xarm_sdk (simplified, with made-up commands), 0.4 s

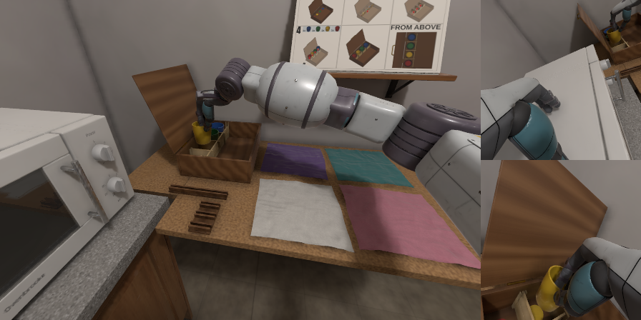R 940 -27 1061, 22 13 -97, 91 33 26, 1, tips 22 51 152, 30 70 154, 6 75 153. L 495 428 1213, 0 0 -100, -100 0 0, 119, tips 21 14 152, 30 -130 154, 6 -130 154. Base. Head -12 31. Camera 247 -18 1328, 84 -17 -52, -20 -98 0
right.set_servo_cartesian([940.3, -26.6, 1060.8, 165.2, -2.5, 110.7])
right.set_gripper_position(9)
right.move_thumb(21.6, 51.1, 151.6)
right.move_index(29.9, 70.1, 154.0)
right.move_middle(6.0, 75.5, 152.8)
left.set_servo_cartesian([495.1, 427.9, 1212.9, 180.0, 0.0, -90.0])
left.set_gripper_position(850)
left.move_thumb(21.4, 13.5, 151.9)
left.move_index(29.9, -129.6, 153.6)
left.move_middle(5.8, -130.1, 154.5)
base.move(0.0, 0.0, 0.0)
head.move(-11.6, 31.5)

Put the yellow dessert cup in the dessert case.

right.set_servo_cartesian([939.8, -27.0, 1050.7, 165.0, -2.6, 110.7])
right.set_gripper_position(0)
right.move_thumb(23.7, 67.5, 144.9)
right.move_index(29.5, 56.3, 148.5)
right.move_middle(6.0, 69.3, 149.8)
left.set_servo_cartesian([494.8, 427.8, 1213.0, 180.0, 0.0, -90.0])
base.move(0.1, -0.1, 0.0)
head.move(-11.5, 31.5)
